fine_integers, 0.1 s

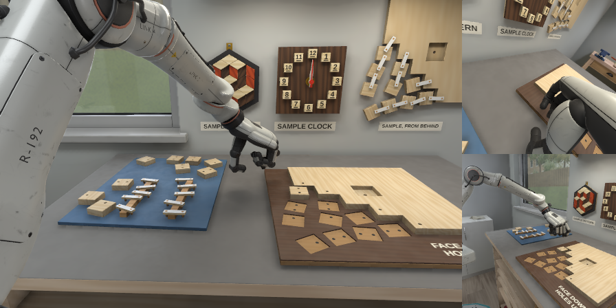R 615 -494 57, 17 -1 -99, 2 -100 2, 29, tips 23 32 155, 23 101 157, 9 61 105, -14 58 94, -30 56 84. Base. Camera -145 -185 389, 90 -28 -32, -30 -95 -1
61485,-49435,5738,31143,300,2586,2861,2297,3158,15511,2335,10149,15675,882,6150,10498,-1426,5757,9388,-3026,5563,8421,0,0,0

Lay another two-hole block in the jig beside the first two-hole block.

65587,-46353,5707,31186,2614,2723,2912,2287,3137,15510,2338,10151,15670,883,6151,10511,-1431,5725,9321,-2980,5596,8355,-13,4,3
